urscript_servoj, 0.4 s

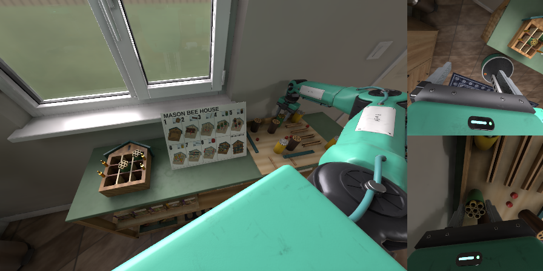R joints 84 79 -106 57 -79 71 -119, 478 -801 87, 0 0 -100, -100 -10 0, 49. L joints -12 119 22 97 119 -94 17, 491 505 443, 0 0 -100, 0 -100 0, 110. Torso joints 646. Base. Head -28 48. Camera 123 -38 656, 59 -32 -74, -48 -88 0
servoj([1.4698, 1.3849, -1.8472, 1.0005, -1.3819, 1.2442, -2.0816]) # right
rq_move(141) # right
servoj([-0.2149, 2.0728, 0.3913, 1.6968, 2.0760, -1.6392, 0.2981]) # left
rq_move(0) # left
set_torso([0.646])
set_base([0.000, 0.000, 0.0000])
set_head([-0.4967, 0.8346])

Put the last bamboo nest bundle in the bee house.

servoj([1.4872, 1.3954, -1.8394, 1.0167, -1.3978, 1.2652, -2.0722]) # right
rq_move(169) # right
servoj([-0.2140, 2.0720, 0.3909, 1.6971, 2.0756, -1.6396, 0.2981]) # left
set_base([0.000, 0.000, 0.0002])
